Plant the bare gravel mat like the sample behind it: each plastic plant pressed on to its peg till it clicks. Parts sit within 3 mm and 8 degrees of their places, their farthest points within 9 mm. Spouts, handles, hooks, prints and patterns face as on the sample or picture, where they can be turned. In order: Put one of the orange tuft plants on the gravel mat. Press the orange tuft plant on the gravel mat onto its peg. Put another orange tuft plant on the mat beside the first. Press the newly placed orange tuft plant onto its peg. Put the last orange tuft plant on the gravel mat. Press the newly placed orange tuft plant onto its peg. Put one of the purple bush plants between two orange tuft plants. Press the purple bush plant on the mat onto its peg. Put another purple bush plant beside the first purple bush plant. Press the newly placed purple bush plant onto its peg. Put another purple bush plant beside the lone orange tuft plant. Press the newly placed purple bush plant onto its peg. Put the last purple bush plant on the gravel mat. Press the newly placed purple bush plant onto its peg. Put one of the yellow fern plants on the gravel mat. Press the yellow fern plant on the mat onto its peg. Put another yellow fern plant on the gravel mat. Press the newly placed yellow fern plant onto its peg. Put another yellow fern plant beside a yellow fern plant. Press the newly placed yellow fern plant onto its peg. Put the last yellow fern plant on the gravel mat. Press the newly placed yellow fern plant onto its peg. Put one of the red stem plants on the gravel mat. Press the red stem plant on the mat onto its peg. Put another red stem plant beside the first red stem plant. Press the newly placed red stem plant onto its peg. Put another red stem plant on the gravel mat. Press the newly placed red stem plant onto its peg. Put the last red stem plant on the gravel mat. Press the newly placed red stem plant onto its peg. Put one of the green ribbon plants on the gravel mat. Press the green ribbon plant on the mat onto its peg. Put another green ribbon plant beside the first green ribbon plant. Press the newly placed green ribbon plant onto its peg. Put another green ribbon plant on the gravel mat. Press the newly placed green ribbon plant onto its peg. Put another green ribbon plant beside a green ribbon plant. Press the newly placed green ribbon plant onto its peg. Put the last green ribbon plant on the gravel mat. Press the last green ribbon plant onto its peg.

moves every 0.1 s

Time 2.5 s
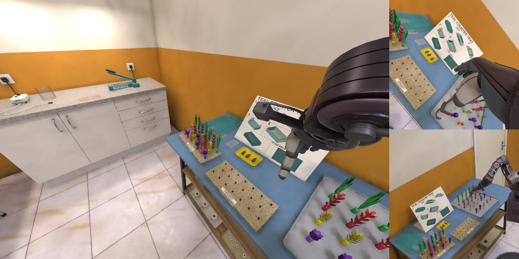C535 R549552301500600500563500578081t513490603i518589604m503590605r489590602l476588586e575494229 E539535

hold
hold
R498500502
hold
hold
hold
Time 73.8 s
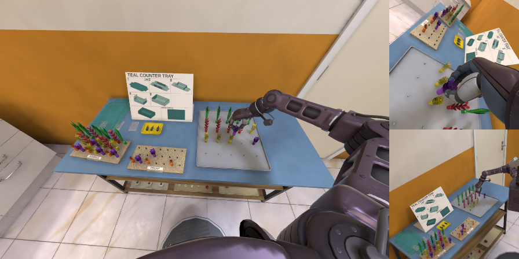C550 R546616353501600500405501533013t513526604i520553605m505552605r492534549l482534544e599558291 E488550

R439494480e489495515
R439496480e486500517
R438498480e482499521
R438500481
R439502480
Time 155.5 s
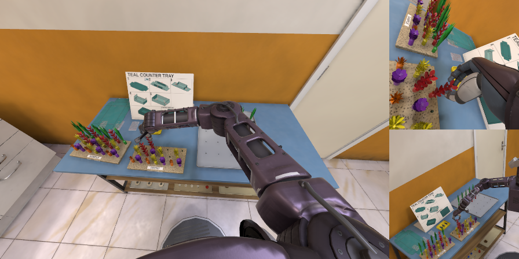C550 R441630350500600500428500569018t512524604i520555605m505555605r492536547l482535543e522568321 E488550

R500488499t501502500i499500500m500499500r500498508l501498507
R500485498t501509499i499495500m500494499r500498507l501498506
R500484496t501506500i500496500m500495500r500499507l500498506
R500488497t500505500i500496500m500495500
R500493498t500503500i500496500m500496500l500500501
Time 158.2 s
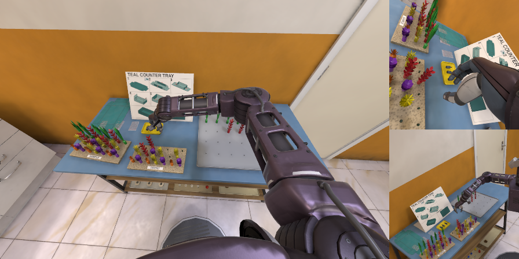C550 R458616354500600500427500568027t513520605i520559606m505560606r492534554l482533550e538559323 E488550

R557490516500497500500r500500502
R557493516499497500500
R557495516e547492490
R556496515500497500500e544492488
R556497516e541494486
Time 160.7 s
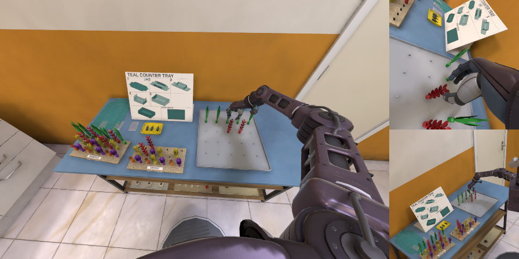C550 R552627381500600500417500556028t513519605i520559606m505560606r492534556l482533550e582566307 E488550

R499518498
R499516498t500506500i500494500m500494500
R499511499
R499507499t500506500i500494500m500494500
Rt500505500i500495500m500495500
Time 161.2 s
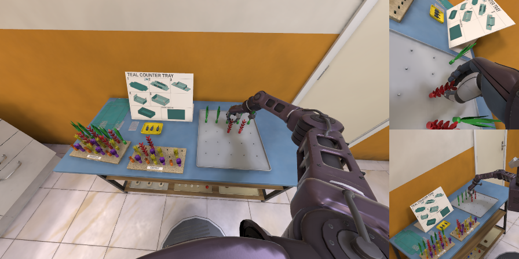C550 R552633381500600500417500556017t513524605i520554606m505554606r492534556l482533550e580569307 E488550

Rt500505499i500497499m500497499r500500499
R499500499t500510497i499495498m500496498r500500498l500500498
R499499499t501514495i499494498m500495497
R499492499i499494498r500500497l501500498
R497483498t501513496i499492498m500493497l501501498
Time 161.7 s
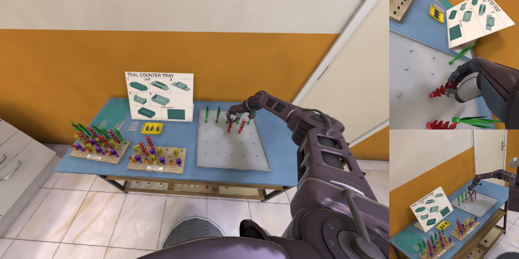C550 R552632381500600500417500556012t513528604i520552605m505552605r492534553l482533548e580569307 E488550

R489474493t501511497r500500498
R479469487500499500500r500500498l500500498
R466467481m500494498r500500498l500500498
R457469477500499500500
R451472474500499500500t501512496i499494498r500500498l500500498e506479498
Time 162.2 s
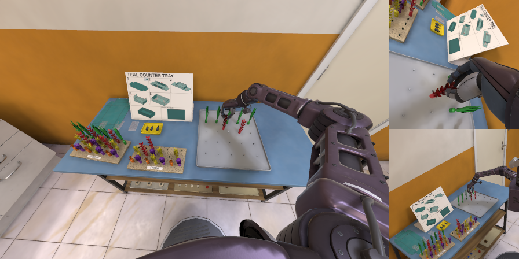C550 R538618374500600500417500555011t513527604i520551605m505551605r492534550l482534545e586561305 E488550

R449475473500498500500
R448478473
R447480472500498501500r500501498l500501499
R447481472
R447483472500498501500
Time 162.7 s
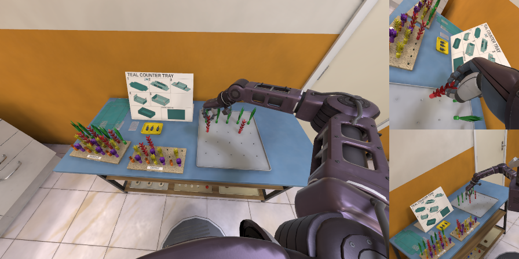C550 R513608361500600501415500553011t513528604i520551605m505551605r492534548l482534543e584554307 E488550

R446485472e480489515
R446487472499499500500e476489516
R446489471499499500500t500512496r499501499l500501499e472490517
R446492471500498500500e469494517
R446495471e465496517
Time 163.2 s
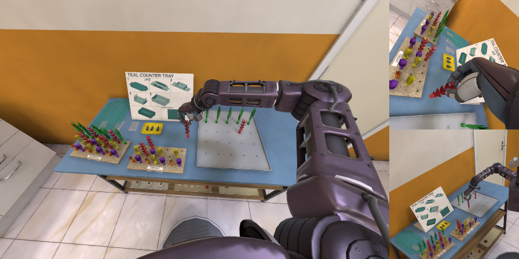C550 R487603348500600500414500551010t513528604i520551605m505551605r491535547l482535542e572549315 E488550

R446499471500498501500e462499516
R451504474
R457510477500499500500
R468518483500499500500
R479525489
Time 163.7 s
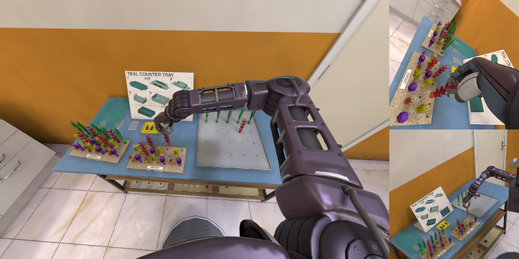C550 R467606338500600500413500549010t513528604i520551605m505551605r491535547l482535542e555550322 E488550

R490533494
R496538497
R500537498
R500531499
R499522499
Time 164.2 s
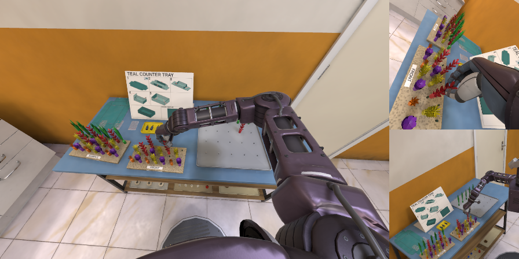C550 R466622337500600500413500549010t513528604i520551605m505551605r491535547l482535542e552561322 E488550

R499515499
R499507499e499502499
Re498497500
R499500499
hold
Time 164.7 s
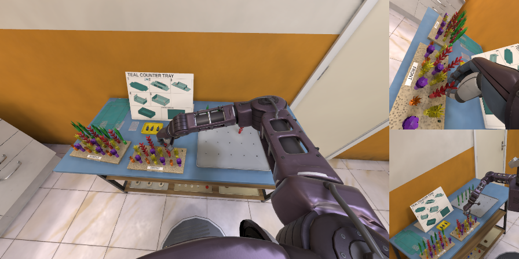C550 R466627337500600500413500549010t513528604i520551605m505551605r491535547l482535542e551564321 E488550

hold
R499500498
R498502497
R498506497
R498509498
hold
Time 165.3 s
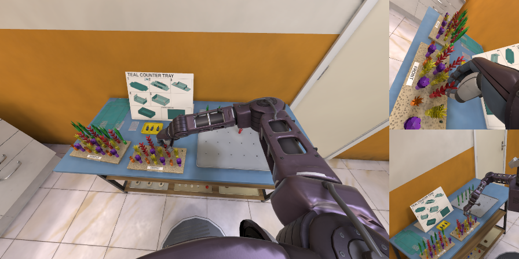C550 R465629336500600500413500549010t513528604i520551605m505551605r491535547l482535542e550566321 E488550

hold
R499500499
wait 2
R500501499t501507498i499497499m500497499
R500501500t500501500i500499500m500499500
Rt500498500i500502500m500502500
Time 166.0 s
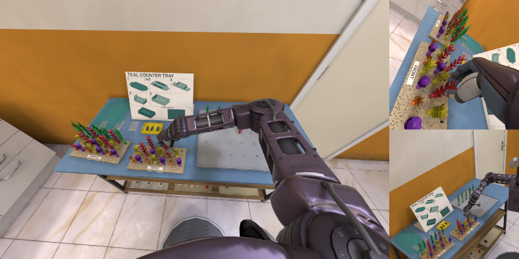C550 R465630337500600500413500549014t513526604i520552605m505552606r491535547l482535542e550566321 E488550

R500498500t500496500i500504500m500504500
R500494500t500494500i500507500m500507500r500500501l500500501
R500489499t500503499i499498499m500499499r500499509l501497508
R500486498t500510498i499493499m500494498r500499508l501498507
R500484497t500506500i500495500m500495500r500499507l501498506
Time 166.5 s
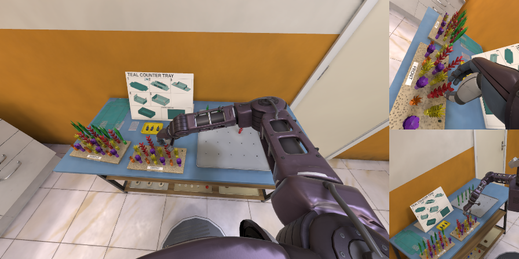C550 R466626337500600500413500549016t513525604i520553605m505554605r491534553l482533548e551564321 E488550

R500488497i500496500m500496500
R499493498t500501501i500497500m500497501
Rt500503500i500496500m500496500
R499500499t500501500i500499500m500499500
R499502499t500506498i500498499m500497499r500500499l500500499
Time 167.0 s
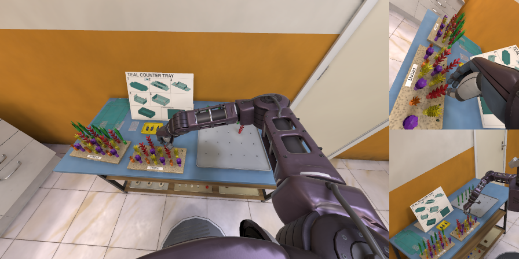C550 R466623336500600500413500549006t513530604i520548605m505549605r491534556l482532550e552562321 E488550

R499504499t500502500i500499500m500498500r501500500l500501500
R499507499t500504499i500498500m500498499
R499510499t501506498i499497499m500497499r500500498l500501498
R499512499t500498500i500501500m500501500r499500500l500499500
R500513498t500501500i500499500m500500501l500499500
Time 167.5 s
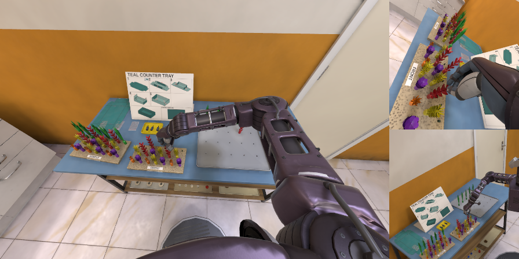C549 R466626337499600500413499549000t513534603i519546604m505545603r492534554l482533549e551565321 E488550

R500513498t500503500i500498500m500499501r500500499l500500499
Rr500500498
Rt501503499
Rr500500498l501500498
hold
R501509500r500501498l500501498
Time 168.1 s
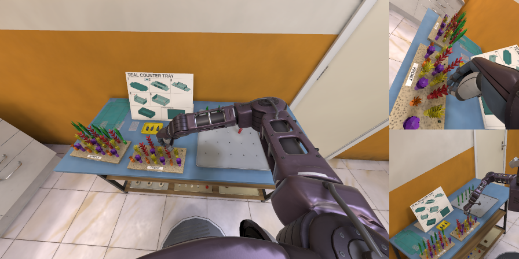C549 R465626337499600501413499549000t512535603i520545605m505544603r492533552l482533547e551565322 E488550

R501502500
R502495500t501502500i500501500m500502501
R503488501t501495501i500506500m500507502r500500502l500500501
R511482504500501500500t500486502i501512501m500513502r500499503
R524479509500502500500t500484502i500513501m500513502l501498503e522481497
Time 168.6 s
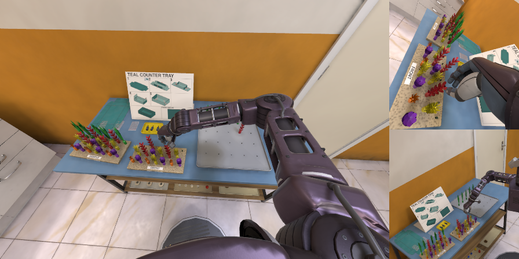C550 R469621338500600500413500549012t513528604i520553605m505553605r492534553l482534547e554562321 E488550

R536480514500503500500m500509500r500499502e533480493
R546483519500503500500r500500502l501499502e538483489
R551488521500503500500e541487485
R553491522500504499500m500501500l500500501e539490483
R552492522500504499500l500500501e538491481
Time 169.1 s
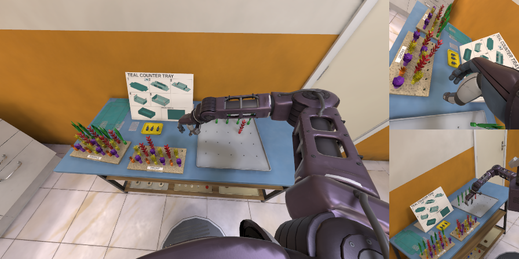C550 R492615347500600500416500554027t513519605i520560606m505559605r492533555l482532549e571555315 E488550

R552495522500504500500e535494480
R553496522500504500500e533495479
R554497522500504500500e527497481
R554498522500504499500
R554499523500504499500
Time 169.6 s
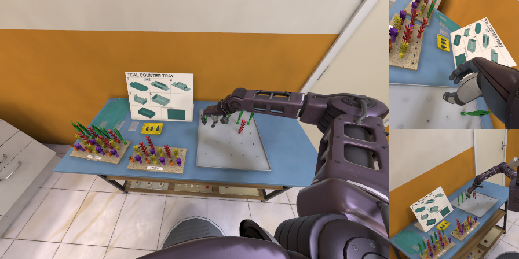C550 R518613358500600500420500560028t513519605i520560606m505559605r492533555l482533550e586553305 E488550

R553501522500504499500
R553502522500504500500
R553503522500504500500
R553504522501504500500
R553506522501504499500e505505494
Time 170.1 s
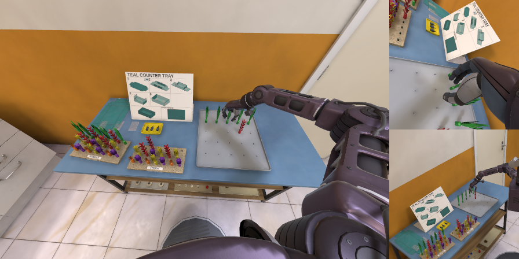C550 R545615370499600500424499565028t513519605i520560606m505559605r492533555l482533550e593555299 E488550

R552508522500504499500e500504499
R547509520500503499500
R543512518500503499500
R534513514
R525514510501502500500
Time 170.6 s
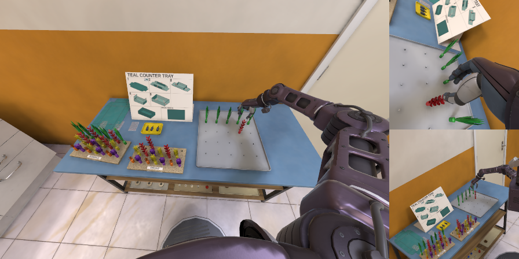C550 R566621378500600500427500569028t513519605i520560606m505559605r492533555l482533550e591559300 E488550

R516514506
R508512503500501499500
R503509501
hold
hold
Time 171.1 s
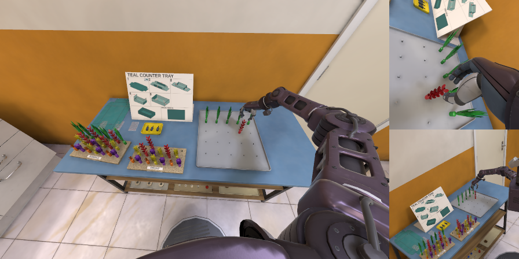C550 R570625380500600500428500569028t513519605i520560606m505559605r492533555l482533550e589563302 E488550

hold
R499507498
R499515497
R499519497
R499516499t500506500i500494500m500495501
R499511499m500495501
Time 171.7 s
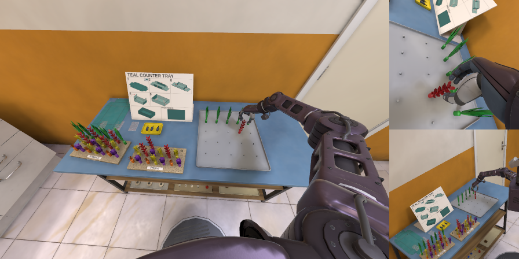C550 R570632380500600500428500569026t513520605i520559606m505559605r492533555l482533550e587566303 E488550

R499507499t500506500i500493500m500495500
Rt500505499i500495499m500494499
Rt500505499m500497499
Rt500510497i500495498m500495498r500500498l500501498
R499498499t501514495i499494498m500494497l501500498
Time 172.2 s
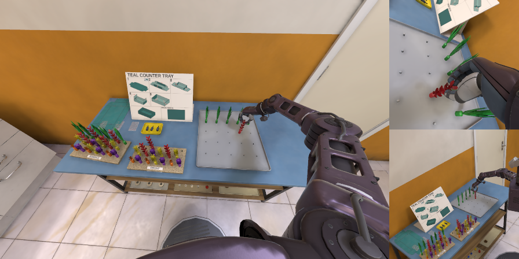C550 R570634380500600500428500569014t513526604i520552605m505553605r492533555l482533549e586568303 E488550

R498491499r500500497
R496483498t501513496i499494498l501500498
R488477494500497500500t501512497i499493498m499494498r500500498
R476475490500495500500t501511497r500500498l500500498
R461476486500491500500r500500498l500500498e507483497
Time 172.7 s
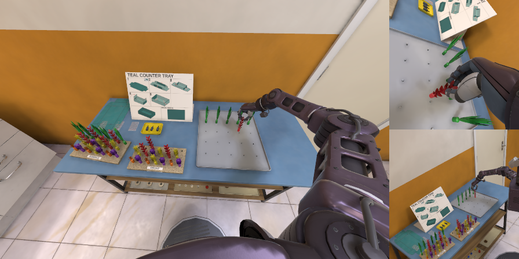C550 R564625378500600500425500566011t513528604i520551605m505552605r492533551l482533546e589563301 E488550

R449479483500489500500e504484498
R443483480500487501500r500500498l500500498e500488502
R441487479500487501500e496492505
R441490479500486500500
R440492479500486500500r500501498l500501499
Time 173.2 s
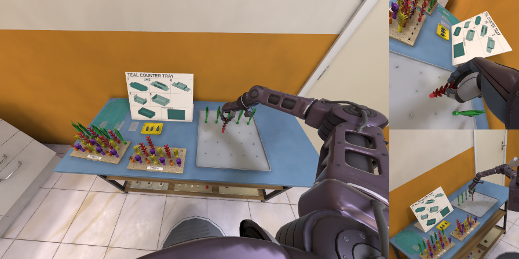C550 R536618369500600500412500548011t513528604i520551605m505552605r492533549l482533544e589558303 E488550

R440494479500486500500
R441495479500487501500e481497516
R441497479500487501500e478498517
R441498479500486500500e473499519
R441500479500486500500r500501499l500501499e470502519
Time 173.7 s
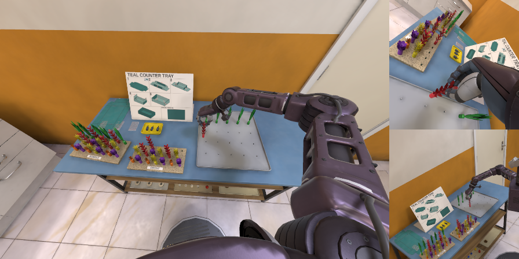C550 R508617359500600500404500527011t513528604i520551605m505552605r492534548l482534543e579557311 E488550

R440501479500486500500e465501520
R441504479500487500500e464503518
R442505480500487500500e462505516
R447508481500488501500t500511496r499501500e462508514
R454511483500490501500
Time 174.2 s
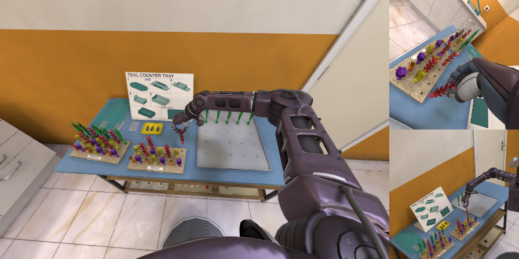C550 R481619350500600500400500506011t513528604i520551605m505552605r492535547l482535542e562558319 E488550

R464514486500492500500
R474515490500494500500
R485515494
R493512497
R499507499
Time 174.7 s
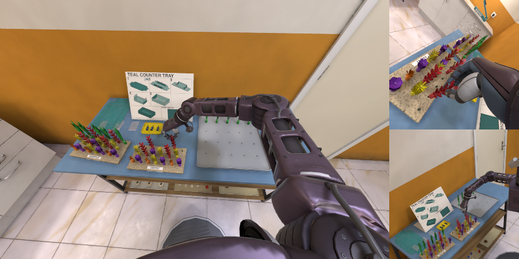C550 R472626347500600500400500499012t512527604i520551605m504552605r491536547l482535542e552563321 E488550

R500503499
hold
hold
R499499498
hold
hold
